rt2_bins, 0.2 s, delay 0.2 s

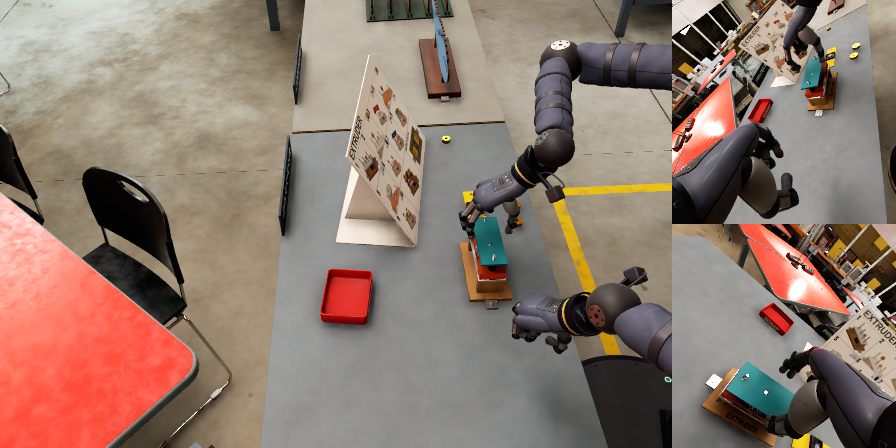R 478 8 975, 0 0 -100, 97 26 0, 63, tips 15 8 125, 24 86 126, 6 86 126, -10 40 66, -21 39 59. L 374 283 997, 0 0 -100, -82 57 0, 13, tips 18 -27 106, 17 -67 107, 6 -44 74, -10 -40 66, -22 -39 60. Base. Camera 488 973 1923, 23 -68 -70, -96 -25 -7

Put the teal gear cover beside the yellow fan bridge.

0 128 128 122 128 128 128 88 128 128 128 128 128 128 128 128 128 128 128 128 128 128 128 128 128 128 128 128 128 219 128 128 128 128 128 128 128 128 128 128 128 128 128 128 128 128 128 128
